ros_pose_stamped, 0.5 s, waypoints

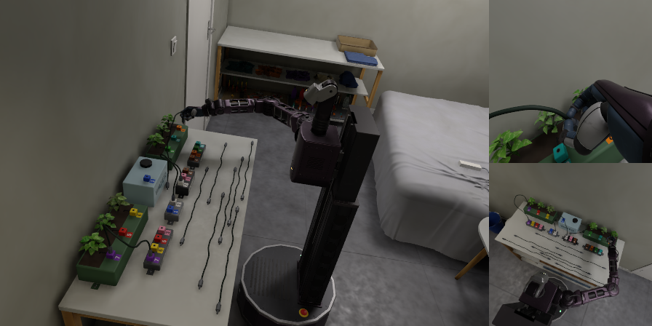R 680 -307 175, 58 69 -43, 76 -65 0, 0, tips 14 28 90, 16 42 92, 6 38 52, -8 36 47, -18 35 42. Base. Camera 290 1304 1075, 2 -82 -57, -99 -11 12
pose: {position: {x: 0.6799, y: -0.3073, z: 0.1746}, orientation: {x: -0.768, y: -0.355, z: -0.483, w: 0.226}}
gripper: {position: 0.0000}
thumb: {thumb_x: 0.0138, thumb_y: 0.0284, thumb_z: 0.0901}
index: {index_x: 0.0161, index_y: 0.0420, index_z: 0.0916}
middle: {middle_x: 0.0058, middle_y: 0.0380, middle_z: 0.0522}
ring: {ring_x: -0.0081, ring_y: 0.0359, ring_z: 0.0466}
little: {little_x: -0.0182, little_y: 0.0348, little_z: 0.0424}
base: {forward: 0.0000, left: 0.0000, turn_left: 0.000}

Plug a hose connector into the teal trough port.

pose: {position: {x: 0.7002, y: -0.2855, z: 0.1562}, orientation: {x: -0.768, y: -0.353, z: -0.485, w: 0.225}}
thumb: {thumb_x: 0.0158, thumb_y: 0.0364, thumb_z: 0.0861}
index: {index_x: 0.0181, index_y: 0.0330, index_z: 0.0856}
middle: {middle_x: 0.0058, middle_y: 0.0375, middle_z: 0.0525}
ring: {ring_x: -0.0082, ring_y: 0.0351, ring_z: 0.0470}
little: {little_x: -0.0179, little_y: 0.0348, little_z: 0.0424}
base: {forward: 0.0000, left: -0.0003, turn_left: 0.000}
